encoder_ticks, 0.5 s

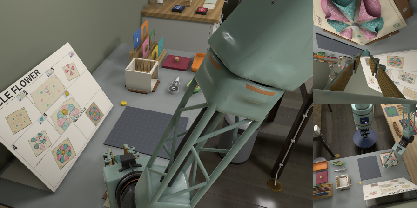R joints -26 57 102 92 -61 -24, 905 98 68, 51 -72 -47, 82 58 1, 37. Torso joints 152. Camera 656 559 666, 22 -75 -62, -96 -28 1
1753,2694,3208,3097,1357,1780,37,152

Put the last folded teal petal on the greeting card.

1717,2683,3336,2956,1345,1908,33,152
